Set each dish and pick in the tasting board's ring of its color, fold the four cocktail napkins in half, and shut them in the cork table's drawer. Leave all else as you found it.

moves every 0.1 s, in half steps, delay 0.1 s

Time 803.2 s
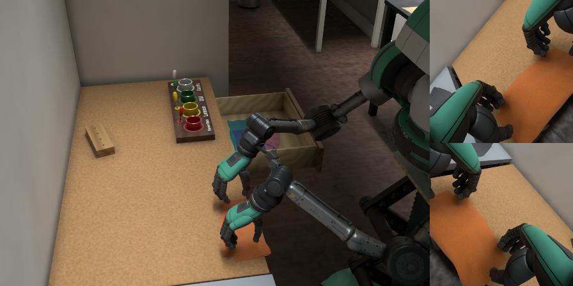C534 R511730524512599505407513465040t515519624i521574626m504574626r488575621l472577609e583709587 L515730481513599497598487483040t515481624i521426626m504426625r487425622l472424609e602709441

R508524501500502496500 L504524502498506496500
R506518501 L504518502
R504512500 L502512502500502498500
R504506500
hold
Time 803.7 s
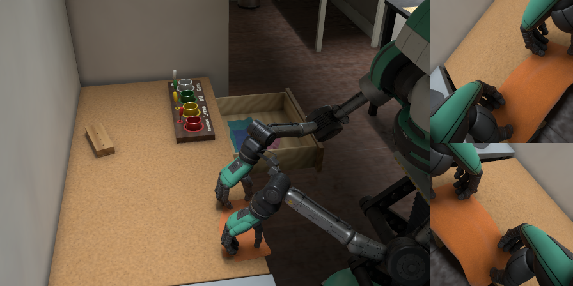C534 R513735524514599505407515466040t515519624i521574626m504574626r488575621l472577609e585710587 L516736482516599497597484479040t515481624i521426626m504426625r487425622l472424609e603710441

hold
R500500500
hold
L500500500
R500500500
L500502500
R500502500
R500504500 L502504500
hold
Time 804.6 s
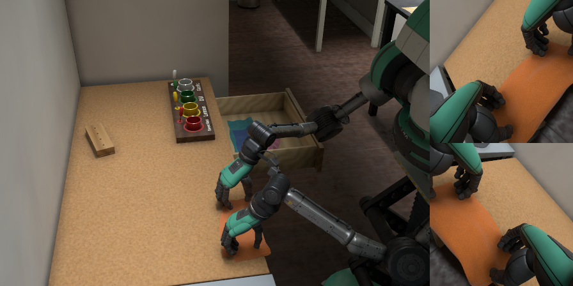C534 R513736524514599505407515466040t515519624i521574626m504574626r488575621l472577609e585711588 L516736482515599497597484479040t515481624i521426625m504426625r487425622l472424609e603710441

R502504500
L502504498
Li500501500
R500502498500498498500m501501500 L504502498498498500500
R500502496500496498500 L506502497498496500500
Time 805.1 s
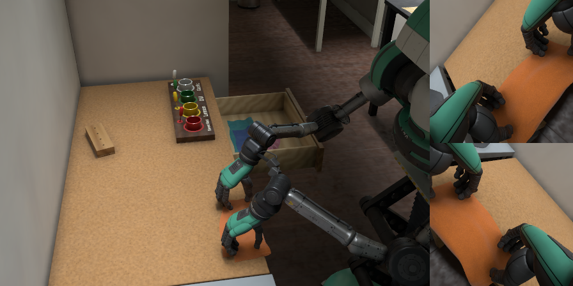C534 R513736524514599505407515466039t515519624i521574625m504574626r488575621l472577609e585711588 L516736482515599497597485479040t515481624i521425625m504426625r487425622l472424609e604711441

R503504494500494498500i501501500 L508504497500494498500i499501500
R503502494m500501500 L511502495500494498500
R503502494500494498500 L511502495
L509502495500496500500i500501500
R500502496500494500500 L509502495500494500500
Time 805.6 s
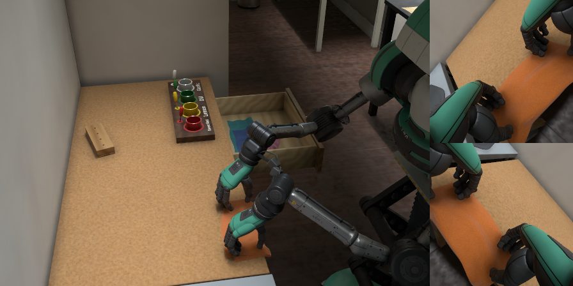C534 R513736523514599506409515463039t515519624i521574625m504574625r488575621l472577609e585711587 L518736481515599497597485483040t515481624i520426625m504426625r487425622l472424609e605711440

R501502494500494500500 L509502495
R501502494500494500500 L509502495498494498500i500501500
R501502494500494500500i500502500 L508502497500494498500
L508502497500494498500
R502502496500496498500 L508502497500496500500
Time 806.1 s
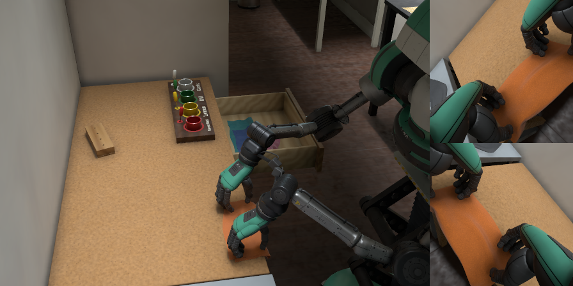C534 R513736522514599507410515458039t515519624i521573625m504574625r488575621l472577609e585710587 L520736480515599498598485488040t515481624i521426625m504426625r487425622l472424609e607712440

R502502496500496498500 L508502497500496500500
L506502497
R500502496500496500500m499501500 L504502496500498498500i501501500
L502502498498498498500
hold
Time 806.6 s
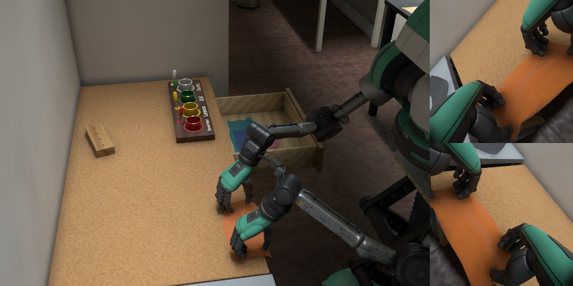C534 R513736522514599507412515456040t515519624i521574625m504574625r488575621l472577609e584710587 L521736480515599499598485490040t515481624i521426625m504426625r487425622l472424609e608713439

hold
R502494500500500500500i500501501 L502492500500500500500
R502484500500502502500m501501501 L502482500502500504500
R510470501497504506500 L508470501501500508500i499500500
R518466502495504511500i500499500m501499500 L514468504501502512500
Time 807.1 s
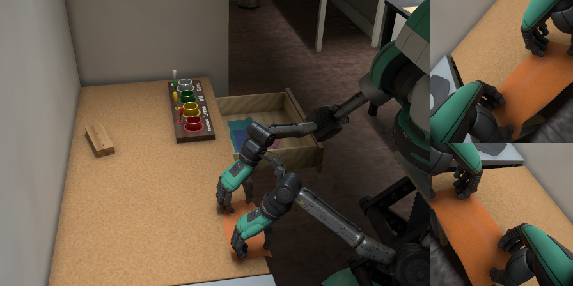C534 R514735521513599507412515456041t515519624i521575626m503575625r488575621l472577609e584710587 L522735480514599498599485491039t515481624i522427625m504426625r487425622l472424609e608713439

R522474503494504517500 L518474504500502518500
R522486505495504522500 L518484504499502522500i500499500
R524492503495504524500 L518492504499502524500
R528492503495504524500 L520494504497502524500
R530492504493504523500 L522494505497502524500
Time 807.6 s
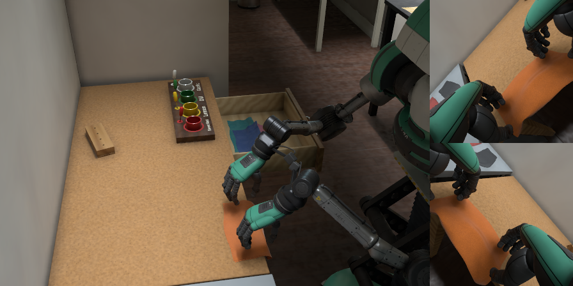C534 R518730522498600502409499459040t515519624i521574626m504574625r488575621l472577609e590713593 L525729480499600498599501490040t515481624i521426625m504426625r487425622l472424609e615715435

R530490504493504523500 L522492505499502524500
R530492504495504522500 L521490507499502524500
R530492504495504522500 L522492505499502522500
R526494503496504518500 L520494504498502518500
R520494502496504516500 L514496502498502516500
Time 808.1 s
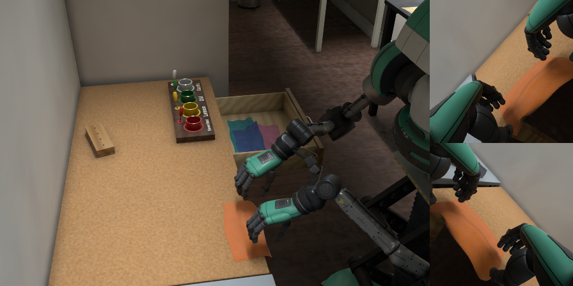C534 R524727523478598498410479463040t515519624i521574626m504574625r488575621l472577609e600717600 L529727482478597497597522488040t515481624i521426625m504426625r487425622l472424609e626718431

R512496501497502510500 L510496503499502512500
R508498501497500506500
R504500500500500502500 L502498500500500502500
hold
L502500500
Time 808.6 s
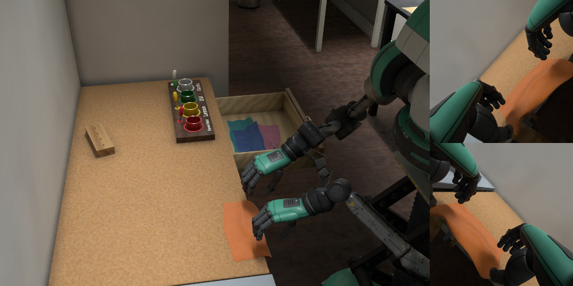C534 R527726523470595496411470465040t515519624i521574626m504574625r488575621l472577609e604719602 L531726482469595496595530487040t515481624i521426625m504426625r487425622l472424609e630718429

hold
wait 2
R502502500500500504500 L502502500500500502500
R506504501499500506500 L504504500499500506500
R510508501499500512500 L508508499499500512500
R514512502498500516500 L512510499498500516500
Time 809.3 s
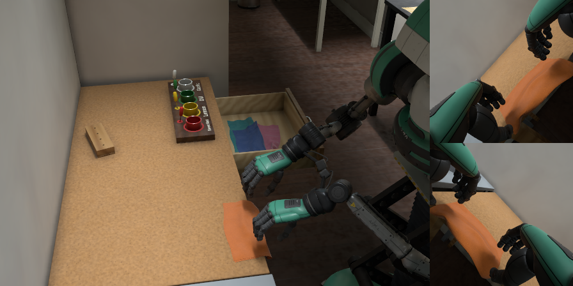C534 R527727523468595496412469465040t515519624i521574626m504574625r488575621l472577609e605719603 L532727482468595496594531487040t515481624i521426625m504426625r487425622l472424609e632719429

R518514502498500520500 L516514500498500520500
R518514502498500520500 L518514500498500520500
R518516502498500520500 L516516498498500520500
R518516502497500522500 L516514498498500520500
R518516502497500522500 L516514498497500522500
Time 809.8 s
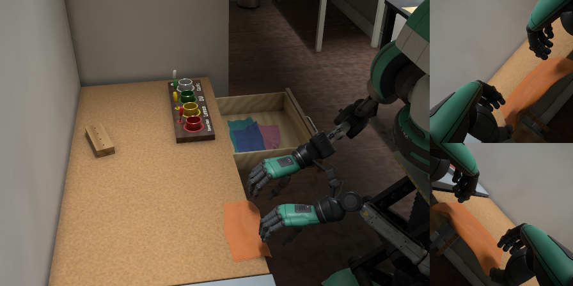C534 R531730524453588495418455466040t515519624i521574626m504574625r488575621l472577609e614720607 L535730482454588494588545486040t515481624i521426625m504426625r487425622l472424609e643719428

R518516502497500522500 L516514500497500522500
R516514502498500520500e535500512 L514514500497500522500
R514514502498500520500e531500510 L512514499498500520500
R512516501498500520500 L510514499498500520500
R510522501498500520500 L508518497498500520500
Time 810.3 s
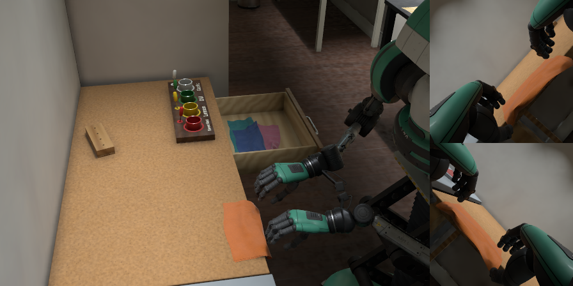C534 R534733524437577493429438467040t515519624i521574626m504574625r488575621l472577609e625721610 L538733482437577492577562485040t515481624i521426625m504426625r487425622l472424609e657720430

R508526501497500522500 L506524497499500522500
R504530500497500522500 L504530496497500522500e545512546
R498532500497500522500 L498532498497498522500e540514555
R488528499496500520500 L492528497498498520500e527516560
R472520497498500514500 L478522497498500514500e504516549
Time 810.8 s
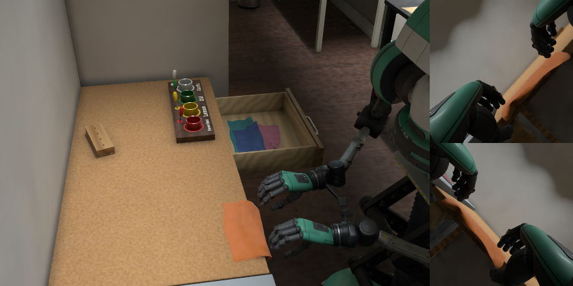C534 R535739524425565491440427468040t515519624i521574626m504574625r488575621l472577609e632722609 L539739481425566491566573484040t515481624i521426625m504426625r487425622l472424609e665723439

R458512495499500506500 L464514494499500508500e481514528
R455502493 L457504493
R460500495 L462502494500500502500
R472498497 L474500497
R484500500 L484498498
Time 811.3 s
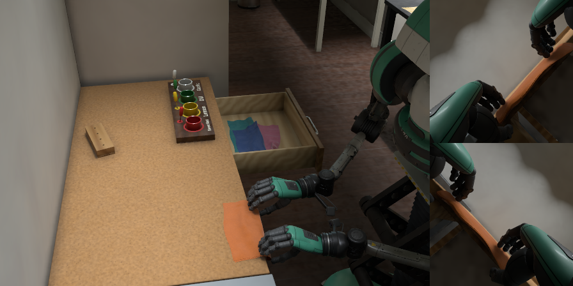C534 R526742523421560491445423469040t515519624i521574626m504574625r488575621l472577609e627724604 L531742480421561491561577483040t515481624i521426625m504426625r487425622l472424609e662726446

R494500499 L492498499
R498500500
hold
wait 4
R500498500t500505500i500493500m500495500r500496500l500495500 L500498498t500495500i500505500m500505500r501506499l500506500
R498496500 L500496498
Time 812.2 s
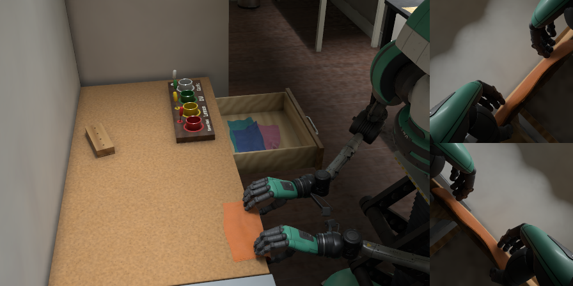C534 R524742523421560491445423469040t515519624i521574626m504574625r488575621l472577609e626724604 L529742480421560491561578483040t515481624i521426625m504426625r487425622l472424609e660726446

R498494500t500505500i500493500m500495500r500496500l500495500 L500494500t500495500i500505500m500505500r500506500
R498494500t500505500i500492499m500495500r500496500l500495500 L500492500t500496500i500505500m500505500r500505500l500505500
R500494500t500504500i500492499m500495500r500496500l500495500 L502492500t500496500i500505500m500505500r500504500l500505500
R502494500t500504500m500495500r500496500l500495500 L504494500t500496500i500505500m500505500r500505500l500505500
R504494500t500505500i500494500m500495500r500496500l500495500 L504496500t500496500i500506500m500505500r500505500l500505500
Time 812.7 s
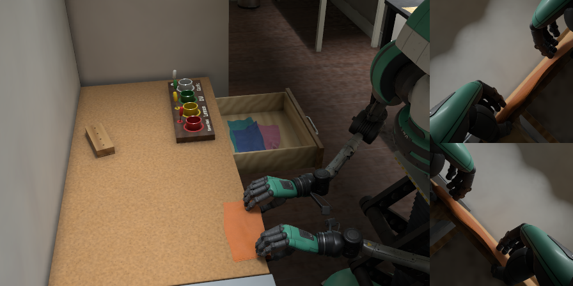C534 R523741523421560491445423469024t515526625i521565626m504566625r488569621l472569609e626724604 L529740479421560491561578483025t515474624i521433626m504434625r488434622l472432609e660726445

R504494500t500505500i500494500m500495500r500496500l500495500 L504494500t500496500i500505500m500505500r500505500l500505500
R504494500t500505500i500494500m500495500r500496500l500495500 L504492500t500496500i500506500m500505500r500505500l500505500
Rt500505500i500493500m500495500r500496500l500495500 L502492502t500496500i500506500m500505500r500505500l501505500
R504496500t500505500i500493500m500495500r500496500l500495500 L502494500t500495500i500506500m500505500r500505500l501505500
R504496500t500505500i500492499m500495500r500496500l500495500 L500494500t499495500i500506500m500505500r500505500l500505500
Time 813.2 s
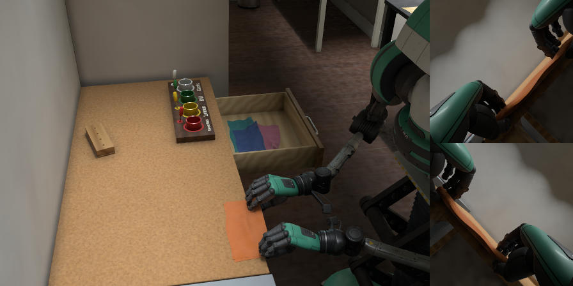C534 R524740523421560491445423469010t515533625i521558626m504559625r488563621l472562609e626724604 L530739480421560491561578483012t516468624i521442626m504441625r488441622l472440609e660726445

R502496500t500505500i500491498m500495500r500496500l500495500 L500494500t499495500i500506500m500505500r500505500l500505500
R502496500t500505500i500492498m500495500r500496500l500495500 L498494500t499494500i500507499m500506500r500505500l500505500
R502494500t500506500m500495500r500496500l500495500 L500494500t500494500i500508498m500506500r500505500l500505500
Rt500507500m500494500r500496500l500495500 Lt500492500m500506500r500505500l500505500
Rt500506499i499497499m500498499r500495500l500495500 Lt500491498i499507498m500502499r500504500
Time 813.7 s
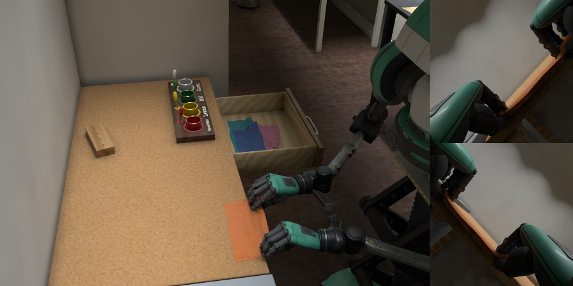C534 R525739523421561491445423469000t515537626i522551626m504552626r488557621l472554609e626724605 L530738480421560491561578483002t515465626i521448626m504449626r488449622l472447609e660726444

Rt501514495i498492497m500496497r500491500 Lt501482494i499510496m500505497
Rt501522492i498488495m500494496 Lt502475490i498514494m501507496
Rt502527489i498485493m500492496 Lt502474489i498514494
Ri498485494
Rt502525490
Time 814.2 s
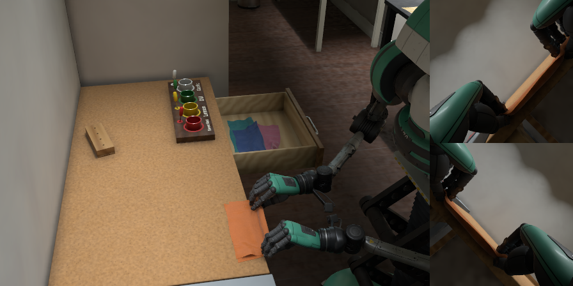C534 R525738523421560491445423469000t515539626i522551626m504550625r488547621l472549609e626724605 L530737480421560491561578483000t515464626i521451625m504451626r488453622l472451609e660726444

Ri496485494 Li496512495
hold
hold
Li494511495
hold
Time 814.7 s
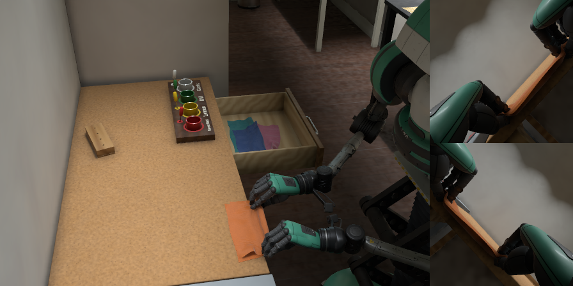C534 R525738523421560491445423469000t514540625i519551626m503549625r488547621l472549609e626724604 L530737480421560491561578483000t516464626i526452625m504451626r488453622l472451609e660726444

R500496502 L498496500t502474490
R498488502 L498488498
R496474502 L498474498498500498500
R494458501500500498500 L496460498498500496500
R494452501501500492500 L494456497501500490500
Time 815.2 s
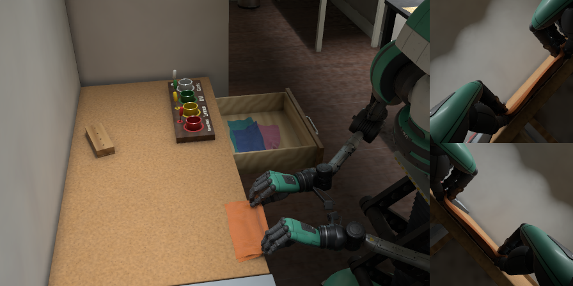C534 R525735523421561490445423469000t514540625i519551626m503549625r488547621l472549609e626724605 L530734480421561491562577483000t513463625i521451625m504451626r488453622l472451609e659725442

R492458501502500486500 L494462497502500484500
R490464501504500482500 L492468497500500480500
R490464501504500480500 L490468497500500480500
R490462501503500478500e453486507 L490466497503500478500
R490464501503500478500e451486502 L492466497503500478500
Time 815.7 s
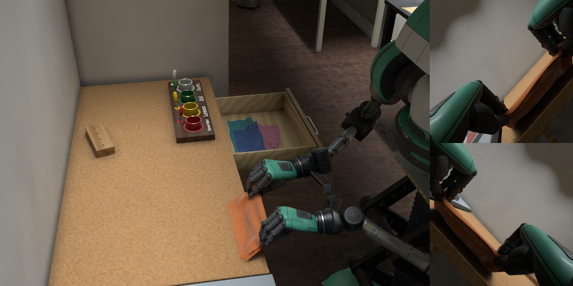C534 R523726522430571492435431468000t514540625i519552626m503549625r488547621l472549609e620722606 L528726480430571492571568484000t513463625i521451625m504451626r488453622l472451609e649722431

R490464501503500478500e452486498 L492466497501500478500
R490466501505500478500 L490466497501500478500
R488464501503500478500 L488466497503500478500
R488468501503500478500 L488466497503500478500
R488468501503500478500 L488468497502500480500
